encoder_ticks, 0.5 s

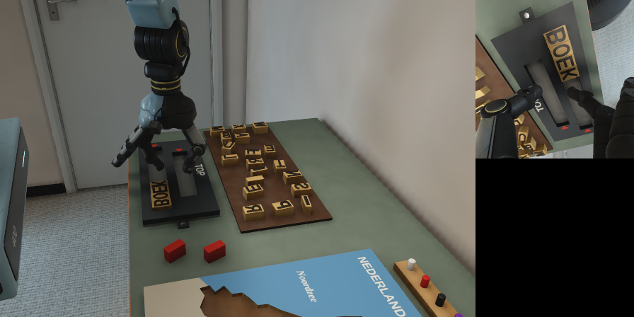R joints -24 29 13 132 -17 18 -97, 445 280 65, 1 3 -100, -85 53 1, 43, tips 0 -34 175, 30 119 162, 0 32 178, -30 123 158. Torso joints 495. Camera 285 -516 536, 32 81 -50, 93 -37 1
1776,2382,2196,3554,1854,2253,946,43,0,-34,175,30,119,162,0,32,178,-30,123,158,495

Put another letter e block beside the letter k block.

1660,2404,2045,3480,2045,2288,1327,43,0,-34,175,30,124,157,0,32,178,-30,124,158,494
